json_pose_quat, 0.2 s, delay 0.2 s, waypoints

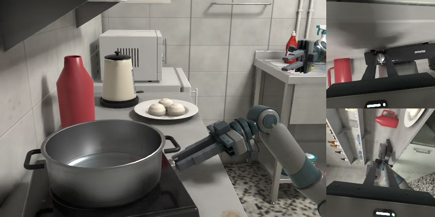R 539 -44 1082, 10 99 -10, -1 -10 -99, 28. L 562 546 893, 49 78 -39, -85 53 0, 28. Camera 95 1126 1287, 64 -70 -31, -74 -67 1
{"right": {"position": [0.539, -0.044, 1.082], "rotation": [0.669, -0.742, 0.037, -0.034], "gripper": 0.028}, "left": {"position": [0.562, 0.546, 0.893], "rotation": [0.486, -0.405, 0.727, 0.267], "gripper": 0.028}}

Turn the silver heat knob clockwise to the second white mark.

{"right": {"rotation": [0.669, -0.741, 0.036, -0.036]}, "left": {"rotation": [0.481, -0.403, 0.730, 0.269], "gripper": 0.000}}
